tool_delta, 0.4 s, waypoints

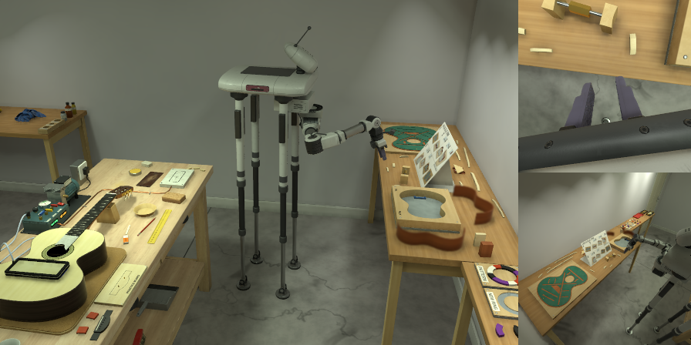R 685 1092 2510, 35 94 5, 16 -1 -99, 30. Base. Camera 1256, 0 43 90, 100 1 0

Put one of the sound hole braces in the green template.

R509577607493512518500
